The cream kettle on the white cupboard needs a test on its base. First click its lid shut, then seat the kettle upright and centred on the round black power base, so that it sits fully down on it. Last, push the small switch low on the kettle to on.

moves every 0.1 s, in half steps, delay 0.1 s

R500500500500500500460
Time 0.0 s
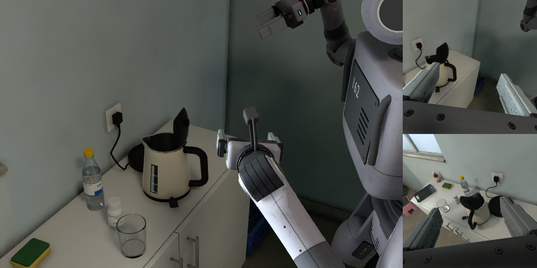C531 R538604564413547487488506599094e615633607 L524626461497523597600509501094e569660372

R497506499499500498460
R490514498496498497460
R479530495494496494500
R468550492493496490474
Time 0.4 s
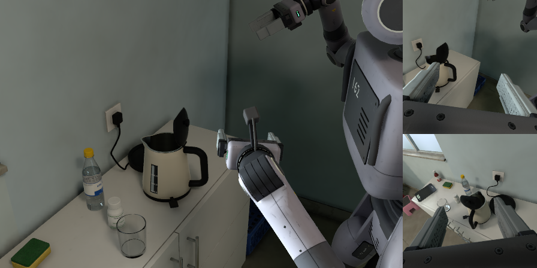C531 R537606564414548485487508599061e615634607 L524626461497523597600509502094e569660372

R459568486493500488500
R452580478497502486500
R455574474501506488500
R463560477504508491500
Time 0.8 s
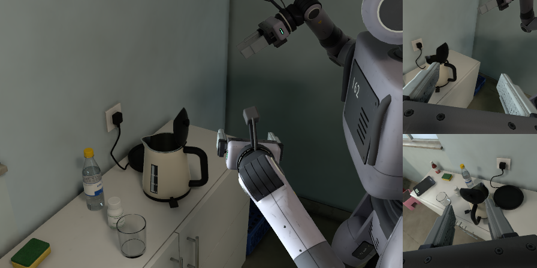C531 R528621560419556483488513598050e616634607 L524626461497523597600509502094e569660372

R468550478505508493500
R472546485503508494500e488428515
R477542492504508495500e468504499
R482534491504506495500e451562485
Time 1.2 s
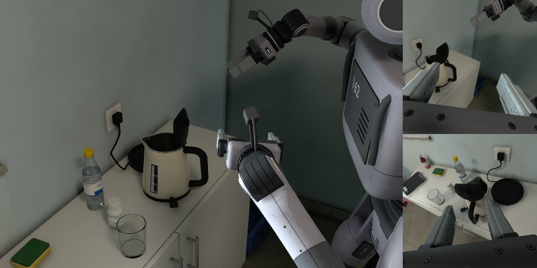C531 R521632556421561490494510599050e614619611 L524626461497523597600509502094e569660372

R482530487502504495500e449564480
R482530487502506495500e456548480
R483530489504506495500
R472544485505510493500
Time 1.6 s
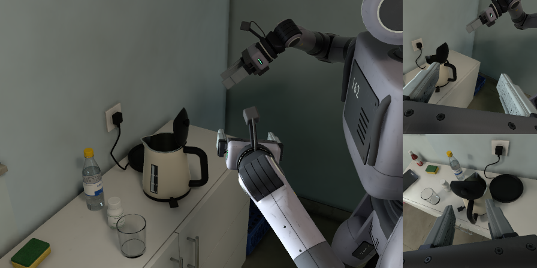C531 R517639553423563494499508600050e604632607 L524626461497523597600509502094e569660372

R455566479505516488500
R443578474504520486500
R439578475506524486500
R446570479505524488500
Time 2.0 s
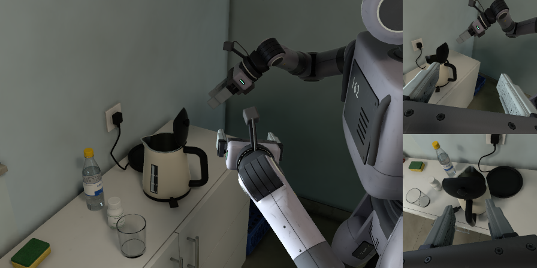C531 R507653548429570506511504599050e589644598 L524626461497523597600509502094e569660372

R453558484503522489500
R464542492501518493500e461506469
R477526494500512496500e473492487
R487512498501506497500e486492494
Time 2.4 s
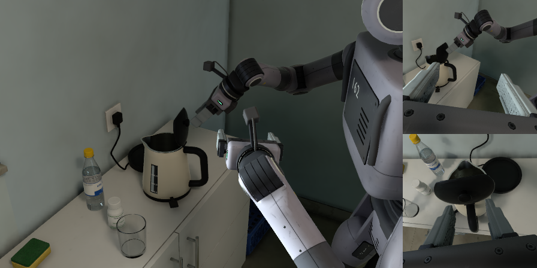C531 R497664544436574518527500596050e576650586 L524626461497523597600509502094e569660372

hold
hold
hold
hold
R491498500498500501500
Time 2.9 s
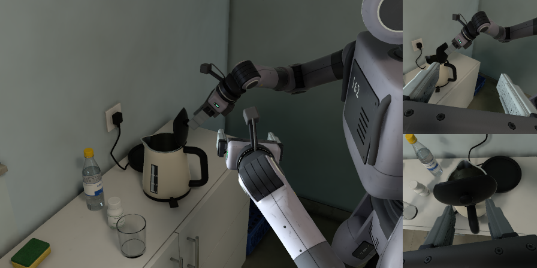C531 R496665544436575519528499596050e575649586 L524626461497523597600509502094e569659372

R479498502
R465498507498500501500
R457500509497500499500
R453502509
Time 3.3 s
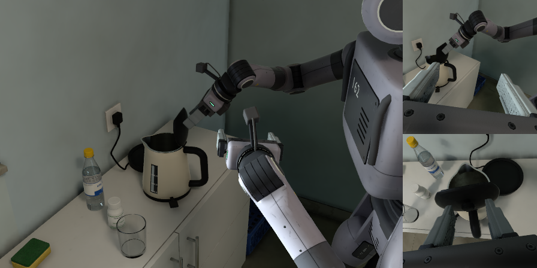C531 R492664545436575518528500596050e574649585 L524626461497523597600509502094e569660372

R452508512498500496500
R449518515499500494500
R444526518497500495500
R445534516497500495500
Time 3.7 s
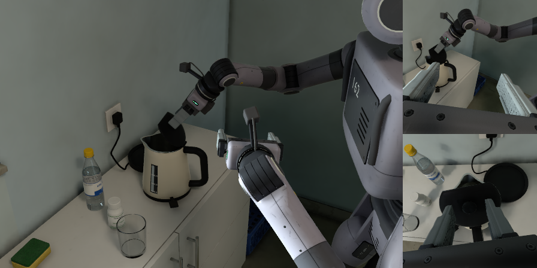C531 R479667548439577517528501596050e567647580 L524626461497523597600509502094e569659372

R451542515498500492500
R463540511
R475536509498500496500
R485530506498500496500
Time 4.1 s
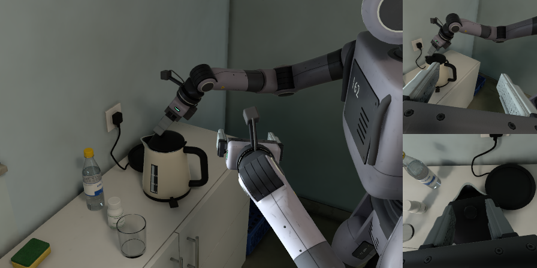C531 R470675551443580516528501596050e564647576 L524626461497523597600509502094e569659372

R489528501
R494524501499498498500
R495520503
R497514504499500498500
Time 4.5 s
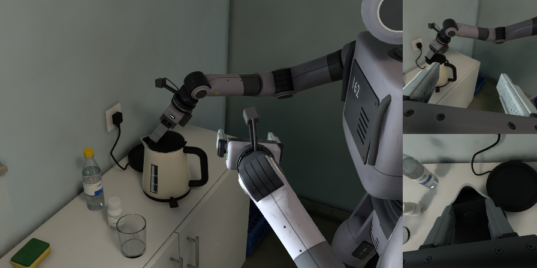C531 R467680551444581515527501596050e563647574 L524626461497523597600509502094e569659372

hold
hold
R499514503
R499522503
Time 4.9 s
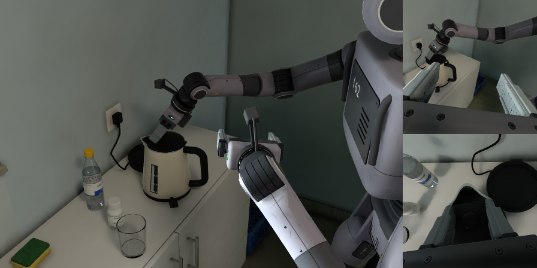C531 R467681551444582515527501596050e563647574 L524626461497523597600509502094e569659372

R499534503
R499544503
R499552503
R499558503
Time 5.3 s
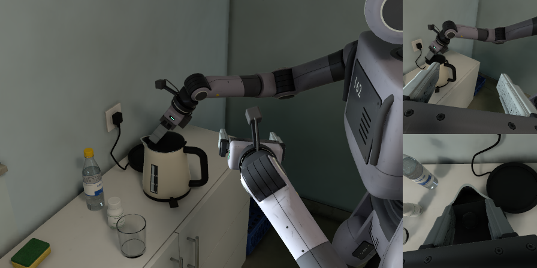C531 R467681551443580516528500596050e563648573 L525626461496523597600509502094e569659372

hold
R499560503
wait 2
R499548503
R501534502
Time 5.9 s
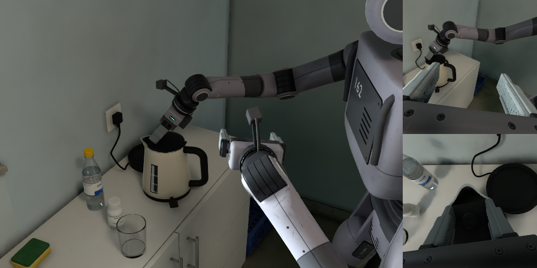C531 R467681551442580516528500596050e563648573 L525626461496523597600509502094e569660372

R503510501
R506484499
R524470494
R541466487497500499500
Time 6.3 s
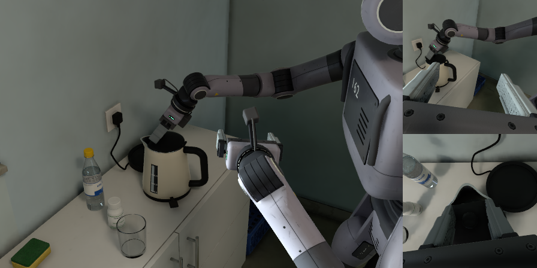C531 R468681551445582516527500596050e563647574 L523626461497523597600508501094e569660372

R565486481498500496500
R582500475500500496500
R593506471500500496500
R592512472499500494500
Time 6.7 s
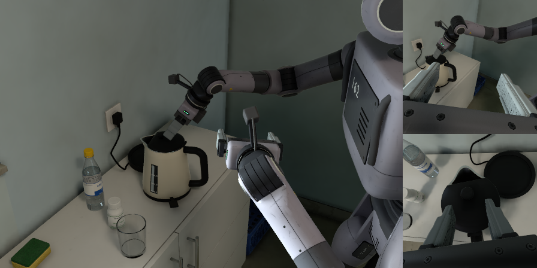C531 R481676548446583515528501596050e569649580 L524626461497523597600509501094e569659372

R570530479
R549550485
R523568492499500498500
R503576501
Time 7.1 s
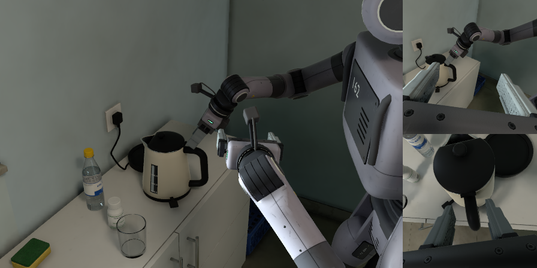C531 R497684543448584514527501596050e578654583 L524626461497523597600509501094e569659372

R493578504
R490570503
R492552502
R496532500
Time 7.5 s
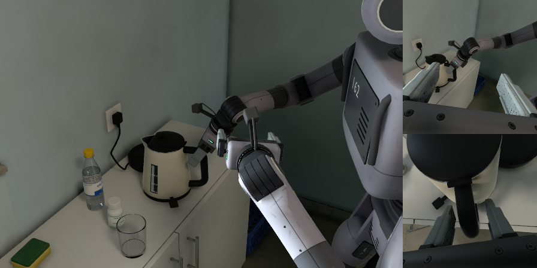C531 R496698543449585514528501596050e580657582 L524626461497523597600509501094e569659372

R498514501
hold
hold
R495502503502500499500
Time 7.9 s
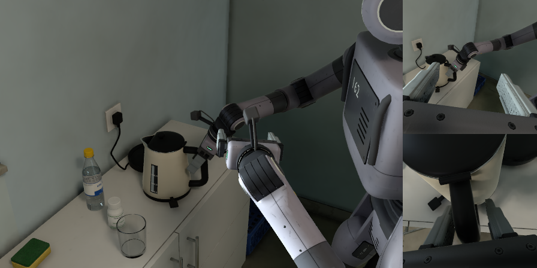C531 R495703543449585514527501596050e581658581 L524626461497523597600509501094e569659372

R488506504
R486506503
R488506504502500499500
hold
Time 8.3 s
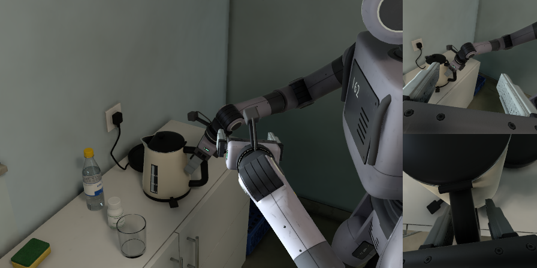C531 R493704544449585514527500596050e580658580 L524626461497523597600509502094e569659372

R498502501
hold
R500500500500500500460
R500500500500500500460
R500500500500500500460
hold
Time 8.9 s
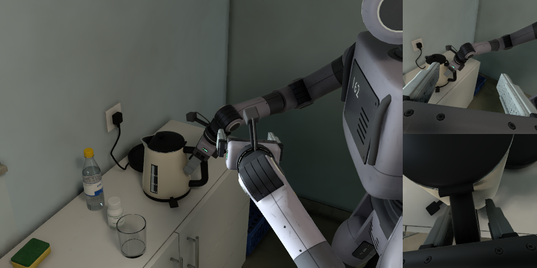C531 R492704544449585515527499596050e579658579 L524626461497523597600509501094e569659372

R500500500500500500460
R500500500500500500490
R500498500500500500490
R500492500500500500490
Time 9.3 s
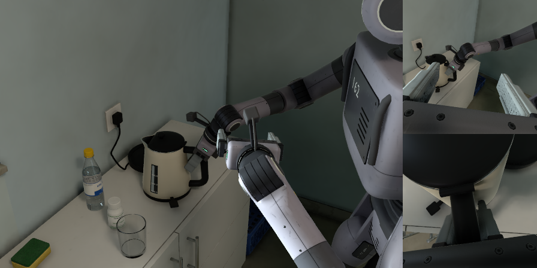C531 R492704544449585515527499596027e579658579 L524626461497523597600509501094e569659372

R500480500
R500464500
R499454498
R495446498
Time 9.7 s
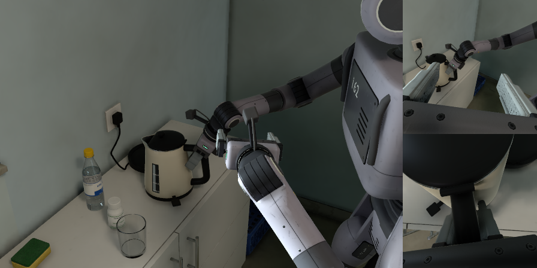C531 R493702544453587514527499596027e578658580 L523626461497523597600508501094e569660372

R492448498
R497452499
R502468499
R499480498
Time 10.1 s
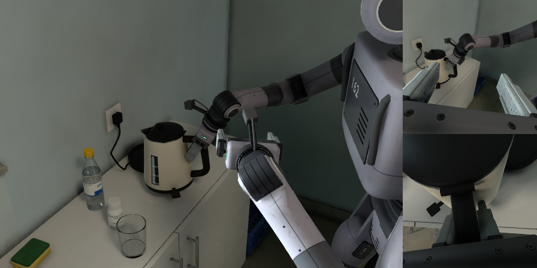C531 R493694544453587514527499596027e576655581 L523626461497523597600508501094e569659372

hold
hold
hold
R500488500501500511500
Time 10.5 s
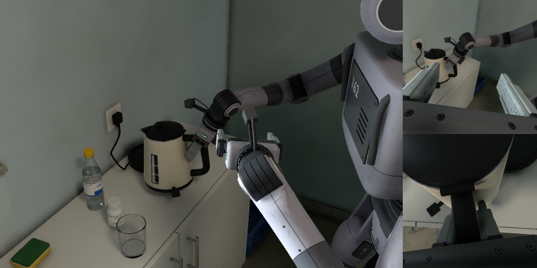C531 R493693544452587514527499596027e576655581 L523626461497523597600508501094e569659372

R498488501502500512500
R498488508504498512500
R497488515
R492484532503498510500
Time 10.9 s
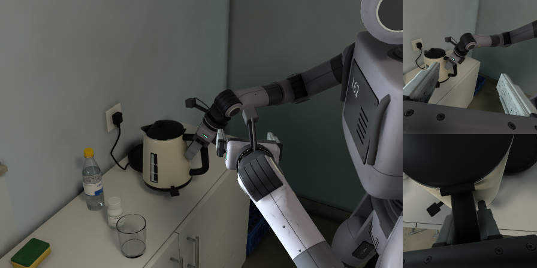C531 R492693546450585514526500597027e577655582 L523626461497523597600508501094e569659372

R486480546504498512500
R480480565505498513500
R476482578505496513500
R473484589505496513500
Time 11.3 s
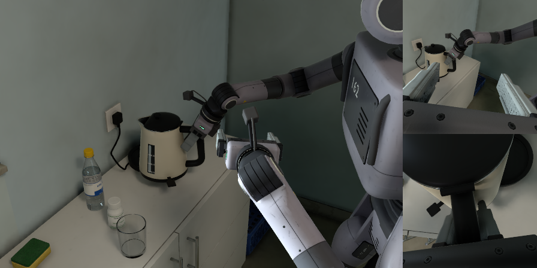C531 R488692559447584513523500597027e580651588 L523626461497523597600508501094e569659372

R472486592505496513500
R472492587504496512500
R473496582503496510500
R477498569
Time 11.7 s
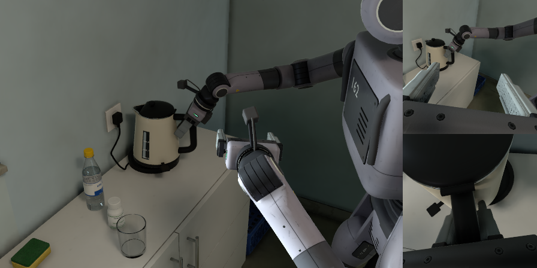C531 R481693577444582511519500598027e582647592 L523626461497523597600508502094e569659372

R481496553503500510500
R486492534503500510500
R491490518502498508500
R497488506
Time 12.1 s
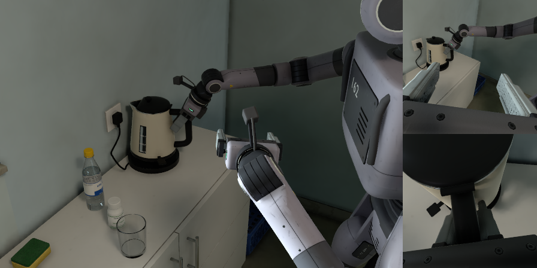C531 R478694586444582511518499598027e581646592 L523626461497523597600508501094e569659372

hold
hold
hold
hold
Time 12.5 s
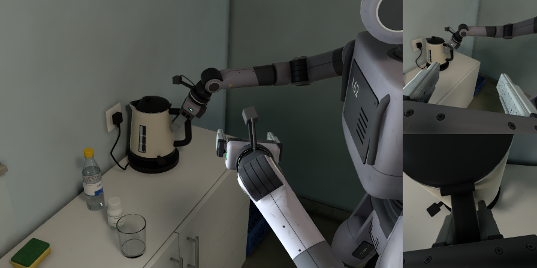C531 R478694586444582511518499598027e581645592 L523626461497523597600508501094e569659372

R498486501
R497484499
R499486498501500511500
hold
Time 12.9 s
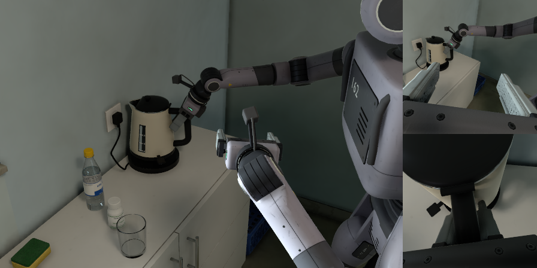C531 R478694586444582510518500598027e581645592 L523626461497523597600508501094e569659372

R501488502502500508500
hold
R499494498501500506500
R501504497
